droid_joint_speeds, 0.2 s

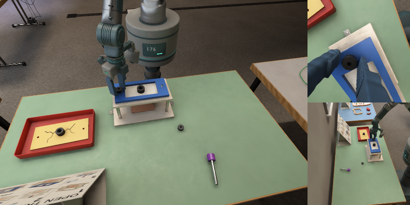R joints 20 39 108 1 32 -72, 526 -178 159, 1 0 -100, -78 63 -1, 39. Torso joints 251. Base. Camera 1069 -74 695, -64 5 -77, 7 100 1

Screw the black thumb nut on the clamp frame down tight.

[0.06, 0.01, -0.01, -0.02, 0.01, -2.14, 0.57, 0.000, 0.000, 0.000, 0.00]
